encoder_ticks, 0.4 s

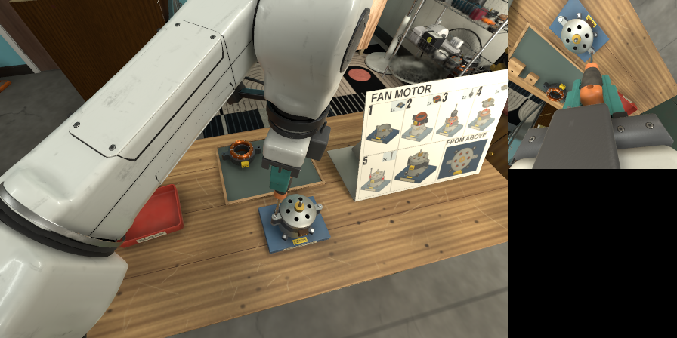R joints -71 82 80 116 -86 -103 77, 698 94 267, 1 1 -100, -86 52 0, 31. Torso joints 489. Base. Head -12 56. Camera 512 181 578, 55 -11 -83, -20 -98 0
1243,2976,2956,3371,1069,876,2924,31,489,0,0,2048,1915,2682

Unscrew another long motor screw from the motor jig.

1241,2973,2960,3372,1072,886,3408,0,489,0,0,2048,1916,2682
